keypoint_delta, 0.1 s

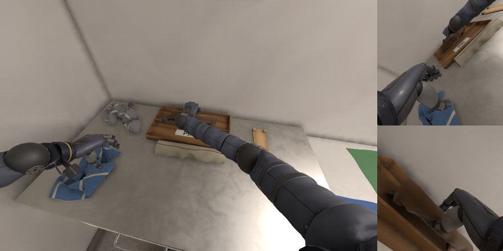R 19 558 635, 28 84 46, 3 -49 87, 24, tips 19 14 126, 17 54 126, 4 52 128, -13 49 121, -28 49 109. L -299 468 298, 7 98 16, -41 18 -90, 69, tips 15 -5 125, 21 -89 126, 4 -89 125, -13 -89 122, -27 -90 109. Base. Head -6 46. Camera 1481, 0 72 70, 100 0 0

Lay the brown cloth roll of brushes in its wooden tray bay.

R501501503497499500497516477t498536492i503481494m501489495r501499500l500500500 L500500500502499504498501495t500500500i500500500m500500500r500501500l500500500 B500500500 E500501
